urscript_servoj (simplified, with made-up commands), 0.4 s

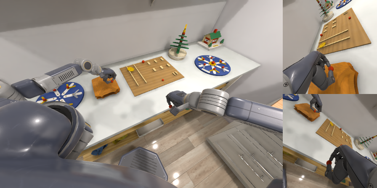R joints 41 94 -94 124 62 -59 52, 392 -38 133, 0 0 -100, 77 64 0, 5, tips 18 32 107, 18 60 108, 6 46 63, -10 43 56, -22 42 51. L joints 83 85 -99 89 94 -44 -15, 497 407 71, 0 0 -100, -95 30 -1, 5, tips 18 -32 107, 18 -59 109, 7 -45 63, -11 -43 56, -22 -42 51. Torso joints 579. Base. Head 20 53. Camera 103 26 582, 56 20 -80, 34 -94 0
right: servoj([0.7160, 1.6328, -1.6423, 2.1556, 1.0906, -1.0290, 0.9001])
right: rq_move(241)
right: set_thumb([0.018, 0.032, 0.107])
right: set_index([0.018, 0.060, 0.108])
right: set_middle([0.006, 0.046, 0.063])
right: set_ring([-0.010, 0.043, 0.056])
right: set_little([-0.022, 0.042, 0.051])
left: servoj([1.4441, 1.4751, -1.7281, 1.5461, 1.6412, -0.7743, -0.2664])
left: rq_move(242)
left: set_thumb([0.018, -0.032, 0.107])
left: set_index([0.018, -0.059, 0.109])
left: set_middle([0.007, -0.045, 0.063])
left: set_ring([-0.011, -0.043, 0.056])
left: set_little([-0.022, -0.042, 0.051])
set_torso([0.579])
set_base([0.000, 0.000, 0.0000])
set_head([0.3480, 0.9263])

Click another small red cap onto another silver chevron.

right: servoj([0.7147, 1.6279, -1.6496, 2.1540, 1.0818, -1.0264, 0.9021])
right: rq_move(255)
right: set_thumb([0.018, 0.036, 0.104])
right: set_index([0.019, 0.054, 0.105])
right: set_middle([0.006, 0.045, 0.063])
right: set_ring([-0.010, 0.043, 0.055])
right: set_little([-0.021, 0.041, 0.051])
left: servoj([1.6300, 1.4096, -1.6462, 1.4166, 1.8533, -0.9597, -0.7642])
left: rq_move(255)
left: set_thumb([0.017, -0.036, 0.104])
left: set_index([0.019, -0.052, 0.105])
set_torso([0.581])
set_base([0.000, 0.000, 0.0002])
set_head([0.3452, 0.9262])
